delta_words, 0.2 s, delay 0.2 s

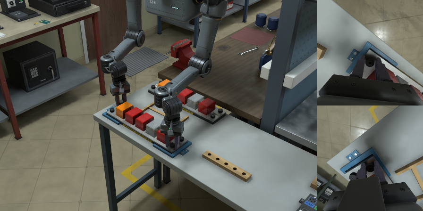R -209 1113 1655, 0 100 0, 92 0 39, 25. L 49 1114 1322, 1 100 0, -96 1 29, 32. Base. Camera 1154, -1 56 83, 100 1 0

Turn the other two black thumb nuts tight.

R right 0 close 8 L right 0 tipaway 0 close 14 B500500500
